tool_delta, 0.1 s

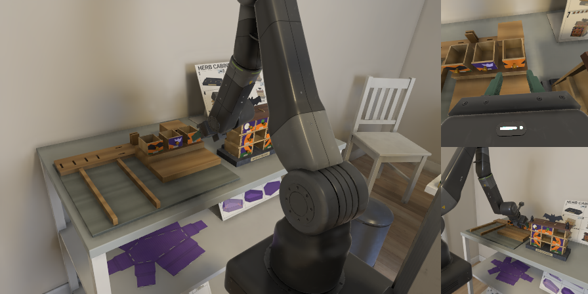R -34 447 957, -47 64 60, 79 1 62, 52. Base. Camera 547, 3 45 89, 100 -7 0

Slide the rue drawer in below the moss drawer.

R502500501500500500500 B500500500
